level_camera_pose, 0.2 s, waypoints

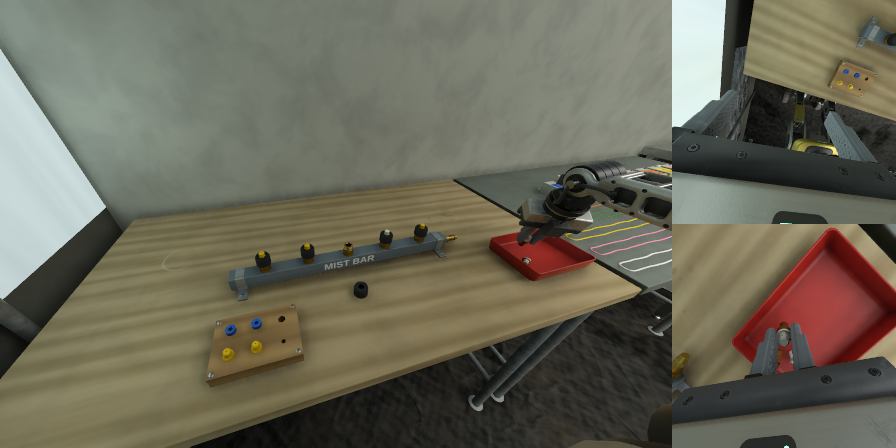R 496 359 458, 12 93 35, 95 0 -32, 17. L -398 43 128, 0 100 0, 94 0 35, 110. Base. Head -20 34. Camera 416, 0 57 82, 100 0 0
R624590365512593535595500468017 L400511282500600500594500535110 B500500500 E500500

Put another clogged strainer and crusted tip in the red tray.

R624594364512593535595500468011
